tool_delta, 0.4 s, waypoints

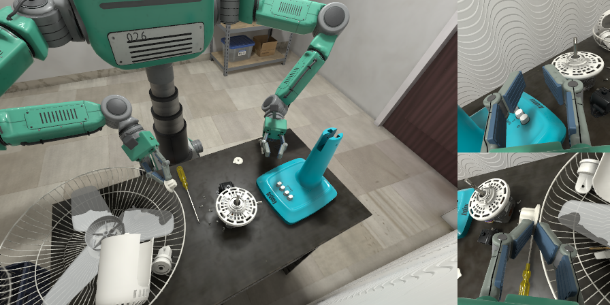R -143 503 339, 61 56 -57, -79 50 -35, 4. L 171 496 442, -14 6 -99, -99 0 14, 25. Base. Camera 649, 5 75 66, 100 -6 0

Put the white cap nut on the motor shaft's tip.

R515431534521519541496 L500500500500500500500 B500500500
